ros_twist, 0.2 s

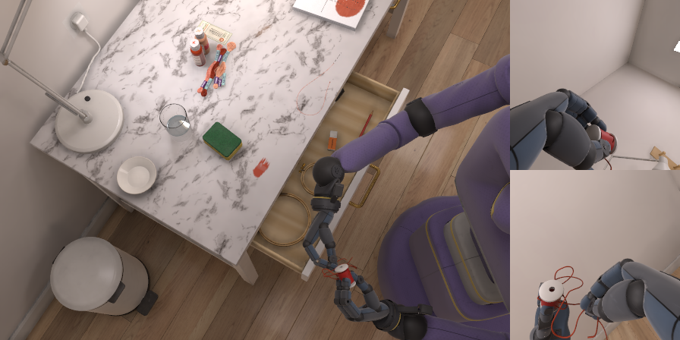R 546 -38 935, -27 96 -13, 95 24 -17, 0, tips 16 40 105, 26 41 107, 7 41 107. L 533 7 977, 24 -89 38, -84 -39 -38, 8, tips 19 -27 105, 26 -50 106, 7 -50 106. Camera 675 90 1976, -2 -34 -94, -97 25 -7

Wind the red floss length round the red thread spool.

right_twist: {linear: {x: 0.008, y: -0.027, z: 0.025}, angular: {x: -0.18, y: -0.06, z: 0.00}}
right_gripper: {position: 0.000}
right_thumb: {thumb_x: 0.000, thumb_y: 0.000, thumb_z: 0.000}
right_index: {index_x: 0.000, index_y: 0.000, index_z: 0.000}
right_middle: {middle_x: 0.000, middle_y: 0.000, middle_z: 0.000}
left_twist: {linear: {x: 0.000, y: 0.000, z: 0.000}, angular: {x: 0.00, y: 0.00, z: 0.00}}
left_gripper: {position: 0.000}
left_thumb: {thumb_x: 0.000, thumb_y: 0.000, thumb_z: 0.000}
left_index: {index_x: 0.000, index_y: 0.000, index_z: 0.000}
left_middle: {middle_x: 0.000, middle_y: 0.000, middle_z: 0.000}
